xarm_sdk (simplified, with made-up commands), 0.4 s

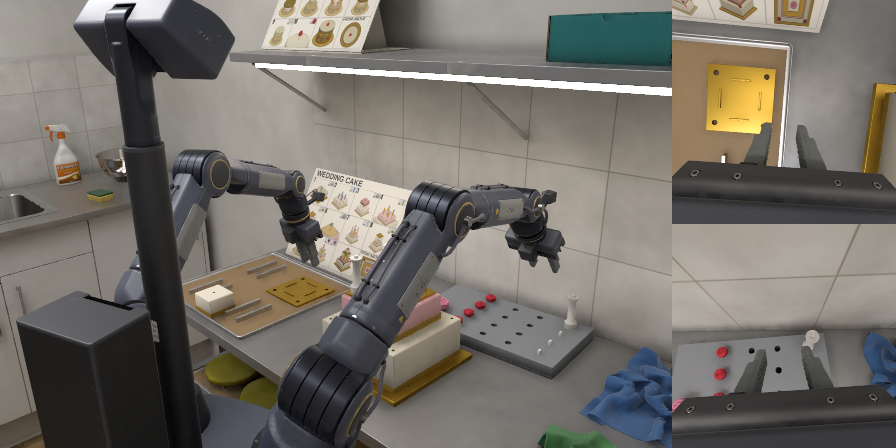R 754 -376 196, 60 -16 -79, -25 -97 0, 42. L 666 196 141, 25 -8 -97, -33 -94 0, 30. Base. Camera -573 -590 749, 82 47 -33, 48 -87 -3
right.set_servo_cartesian([754.1, -375.5, 195.7, 179.9, -38.2, -14.7])
right.set_gripper_position(327)
left.set_servo_cartesian([666.4, 196.1, 141.3, -179.9, -15.0, -19.2])
left.set_gripper_position(231)
base.move(0.0, 0.0, 0.0)

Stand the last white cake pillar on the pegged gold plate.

right.set_servo_cartesian([786.4, -437.5, 154.9, 180.4, -39.7, -15.0])
left.set_servo_cartesian([666.5, 195.5, 141.3, -179.9, -15.0, -19.2])
base.move(0.0, 0.2, 0.0)
